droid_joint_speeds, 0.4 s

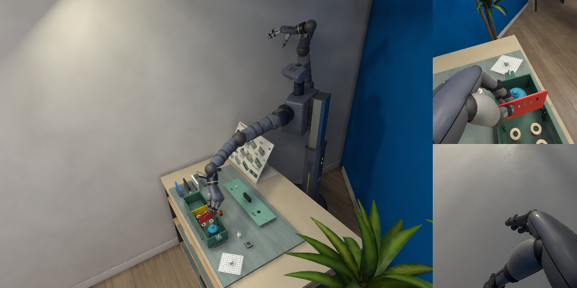R joints 163 12 -54 73 88 -104 36, 222 9 826, 68 7 -73, 59 54 60, 96, tips 15 -12 123, 21 106 124, 4 106 125, -13 107 122, -28 104 102. L joints 71 61 100 36 -112 -51 85, 105 958 157, 9 42 -91, 95 -31 -5, 0, tips 16 -39 124, 23 -52 125, 9 -52 124, -10 -43 56, -22 -42 51. Torso joints 695. Base. Camera -627 1666 1219, 56 -63 -53, -78 -62 -10

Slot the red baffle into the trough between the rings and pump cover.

[0.00, 0.00, 0.00, 0.00, 0.00, 0.00, 0.00, 0.00, 0.000, 0.000, 0.000, 0.000, 0.000, 0.000, 0.000, 0.000, 0.000, 0.000, 0.000, 0.000, 0.000, 0.000, 0.000, -0.14, 0.11, 0.05, -0.27, -0.02, -0.06, 0.17, 1.00, 0.000, 0.000, 0.000, 0.000, 0.000, 0.000, 0.000, 0.000, 0.000, 0.000, 0.000, 0.000, 0.000, 0.000, 0.000, 0.000, 0.000, 0.000, 0.000]
